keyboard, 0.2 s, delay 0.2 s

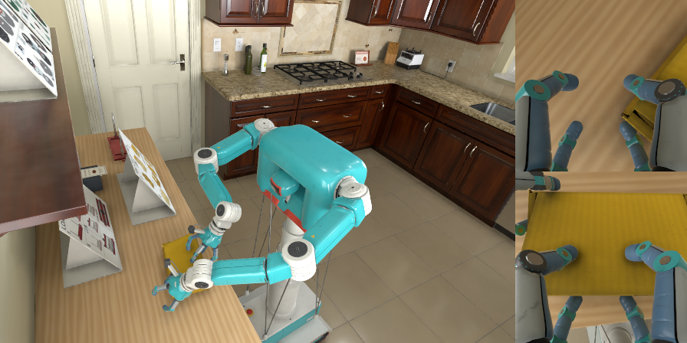R -134 939 841, -47 86 -17, 30 34 89, 67, tips 0 -41 123, 41 0 123, 0 40 123, -40 0 123. L -218 981 700, -60 77 19, -14 -34 93, 65, tips 0 39 123, 39 0 123, 0 -39 123, -40 0 123. Base. Camera 1029, 5 55 83, 100 -9 0

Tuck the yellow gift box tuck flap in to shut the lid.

R> d3 f13 x1 thumb 0 1 -1
